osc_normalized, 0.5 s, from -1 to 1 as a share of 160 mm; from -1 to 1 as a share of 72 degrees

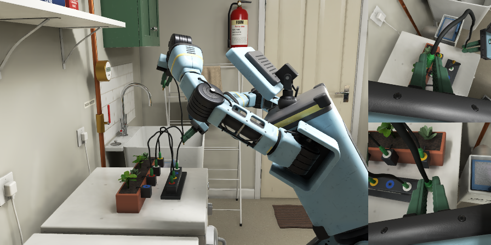R 598 -145 1018, 66 40 -64, 55 -84 4, 11. L 612 22 1304, 51 -46 -73, -84 -44 -32, 11. Base. Camera 44 1334 1447, 34 -91 -22, -94 -34 -2

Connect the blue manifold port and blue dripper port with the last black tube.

[-0.154, 0.262, -0.107, 0.020, -0.009, -0.084, 1.00, -0.059, 0.367, -0.606, -0.145, -0.022, 0.186, 0.99, 0.000, 0.000, 0.000]
